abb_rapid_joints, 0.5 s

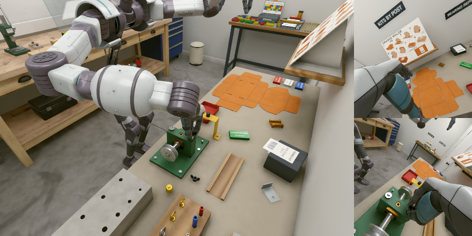R joints 103 69 -81 80 122 -80 -79, 695 -478 139, 1 0 -100, 7 100 0, 6, tips 20 43 153, 34 68 155, 8 72 154. L joints 111 42 -48 114 68 -112 57, 659 164 462, 0 0 -100, -100 0 0, 119, tips 22 14 152, 30 -130 154, 6 -130 154. Torso joints 477. Base. Camera 875 -1007 656, -32 71 -63, 91 42 0
T_ROB_R: MoveAbsJ [103.3,68.6,-81.2,80.0,122.5,-79.8,-78.6], vmax, fine, tool0;
T_ROB_R: g_MoveTo 6.2;
T_ROB_R: Set_thumb [20.4,43.1,152.9];
T_ROB_R: Set_index [33.6,67.9,154.8];
T_ROB_R: Set_middle [8.4,71.5,154.3];
T_ROB_L: MoveAbsJ [110.5,42.5,-47.8,114.5,68.1,-111.8,57.1], vmax, fine, tool0;
T_ROB_L: g_MoveTo 119.0;
T_ROB_L: Set_thumb [21.5,13.6,151.9];
T_ROB_L: Set_index [29.9,-129.6,153.6];
T_ROB_L: Set_middle [5.8,-130.1,154.5];
Set_torso [477.4];
Set_base [0.0,0.0,0.0];

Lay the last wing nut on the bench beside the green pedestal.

T_ROB_R: MoveAbsJ [104.5,68.7,-80.1,80.1,122.2,-81.6,-77.2], vmax, fine, tool0;
T_ROB_R: g_MoveTo 0.0;
T_ROB_R: Set_thumb [21.4,56.9,149.0];
T_ROB_R: Set_index [31.8,60.4,152.1];
T_ROB_R: Set_middle [8.3,65.9,151.9];
Set_base [-0.1,0.0,0.0];
